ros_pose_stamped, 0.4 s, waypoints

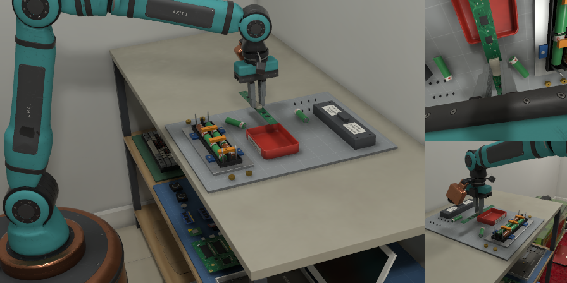R 729 -27 92, -1 0 -100, -97 -26 1, 15. Camera 541 -1786 898, 3 89 -46, 100 -7 -7
pose: {position: {x: 0.7292, y: -0.0271, z: 0.0917}, orientation: {x: 0.793, y: -0.610, z: -0.003, w: 0.003}}
gripper: {position: 0.0149}

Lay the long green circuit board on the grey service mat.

pose: {position: {x: 0.7903, y: 0.0168, z: 0.0325}, orientation: {x: 0.793, y: -0.610, z: 0.000, w: -0.001}}
gripper: {position: 0.0095}
